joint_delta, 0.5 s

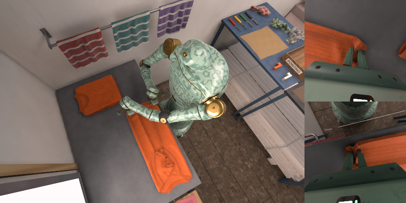R joints 38 27 -68 125 88 -132 -52, 297 -77 796, 0 4 -100, 0 100 4, 15. L joints 62 -17 -62 46 75 -112 -89, 498 -86 796, -1 4 -100, 0 -100 -4, 14. Torso joints 309. Base. Camera 522 326 1996, -18 -32 -93, -89 46 1

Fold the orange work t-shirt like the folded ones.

R496492499494490506495491 L495510499512501493502492 B500500500
